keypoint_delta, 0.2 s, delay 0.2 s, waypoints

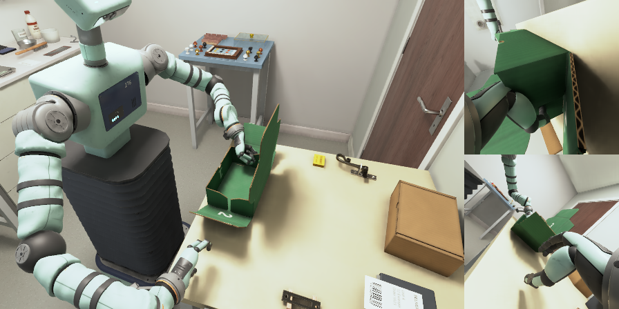R -76 634 360, 29 81 51, 41 -59 70, 50, tips 13 8 104, 18 70 105, 3 70 105. L 94 636 740, 81 55 -21, 25 -1 97, 0, tips 13 -31 90, 16 -43 90, 6 -37 53. Base. Camera 677, 1 63 77, 100 -1 0

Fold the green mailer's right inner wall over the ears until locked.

R510500520502497503498503497t500500500i500501500m501500500 L500505501501499499501499499t504483489i504515489m500500501 B500501500
